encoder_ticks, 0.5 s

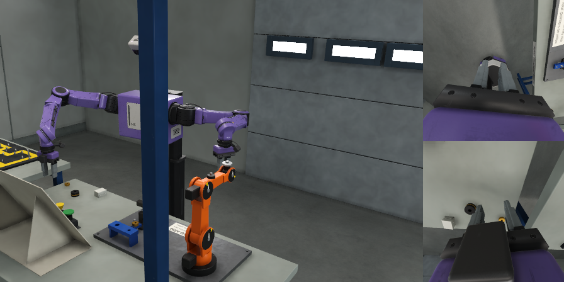R joints 110 48 51 93 -54 -78 53, 538 -278 122, 0 0 -100, 12 -99 0, 46. L joints 96 128 90 123 -50 -119 -90, 246 550 215, 0 -1 -100, 82 -57 1, 26. Torso joints 747. Base. Camera 1860 1265 925, -86 -42 -31, -44 90 3
3303,2589,2630,3103,1432,1157,2648,46,3143,3502,3076,3446,1482,696,1028,26,747,0,0,2048

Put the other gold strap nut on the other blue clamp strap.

3263,2833,2601,3385,1190,1179,2165,46,3146,3502,3069,3446,1475,701,1025,26,749,0,0,2048
